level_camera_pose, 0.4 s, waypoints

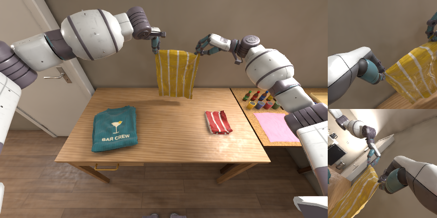R 206 314 735, -67 63 40, -67 -74 6, 0, tips 19 50 153, 31 63 155, 5 60 155. L -45 304 735, 6 94 32, -17 33 -93, 0, tips 18 -50 153, 31 -61 154, 5 -61 154. Base. Head 0 49. Camera 1546, 0 75 66, 100 0 0
R552579434433563540433426506000t500500500i500500500m500500500 L489576434506594532483533407000t500500500i500500500m500500500 B500500500 E500500

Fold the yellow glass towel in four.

R551591429435564540432427506000t506530487i497478490m502491495 L489588429505596528482529406000t507470486i498521490m502511494
